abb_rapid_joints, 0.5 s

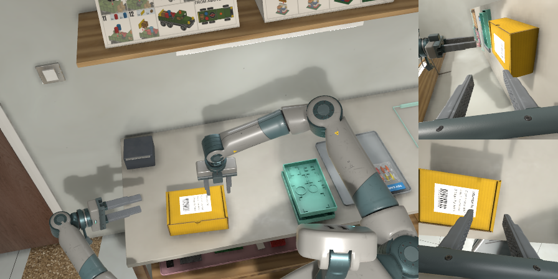R joints 107 9 -111 90 -79 73 96, 624 28 167, 9 -3 -100, -31 -95 0, 60. L joints 49 31 -6 51 106 -106 5, 696 305 167, 0 -98 -19, 6 19 -98, 60. Torso joints 670. Base. Camera -237 334 1473, 63 -21 -75, -40 -91 -7
T_ROB_R: MoveAbsJ [106.8,8.6,-110.7,89.9,-78.6,72.8,95.6], vmax, fine, tool0;
T_ROB_R: g_MoveTo 59.6;
T_ROB_L: MoveAbsJ [48.7,30.9,-6.1,50.8,106.5,-106.3,4.5], vmax, fine, tool0;
T_ROB_L: g_MoveTo 59.9;
Set_torso [670.1];
Set_base [0.0,0.0,0.0];

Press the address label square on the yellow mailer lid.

T_ROB_R: MoveAbsJ [109.1,16.6,-111.2,100.3,-79.5,72.8,97.5], vmax, fine, tool0;
T_ROB_L: MoveAbsJ [48.8,30.9,-6.1,50.5,106.4,-106.4,4.3], vmax, fine, tool0;
